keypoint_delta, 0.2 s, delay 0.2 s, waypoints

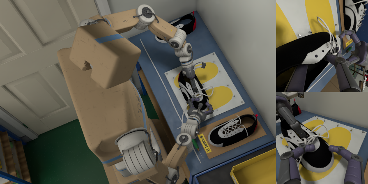R 134 1612 669, 35 46 82, 88 13 -45, 33, tips 0 -25 130, 0 25 131. L 98 1615 731, 23 78 -59, 9 -62 -78, 0, tips 0 3 147, 0 -8 148. Base. Camera 1660, -11 90 41, 99 12 0

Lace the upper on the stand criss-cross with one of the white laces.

R500502500496499502504500497t500500500i500500500 L495481506502497497496503502t500488494i500519491 B501500500
